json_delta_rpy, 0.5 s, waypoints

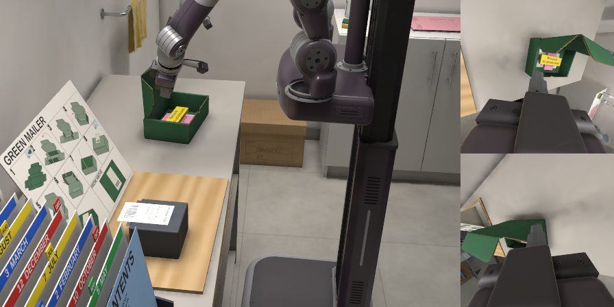R 519 -213 169, 30 45 -84, -7 -87 -49, 0. L 456 157 190, 20 -51 -84, -7 -86 50, 0. Base. Camera 101 1741 881, 9 -87 -48, -99 -12 2

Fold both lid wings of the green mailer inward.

{"right": {"position": {"x": 0.0, "y": -6.8, "z": -1.5}, "rotation": {"roll": 0.5, "pitch": 0.0, "yaw": 0.0}}, "left": {"position": {"x": 0.1, "y": -6.9, "z": 1.1}, "rotation": {"roll": 0.5, "pitch": 0.0, "yaw": 0.0}}, "base": {"forward": 0.0, "left": -2.6, "turn_left": 0.0}}
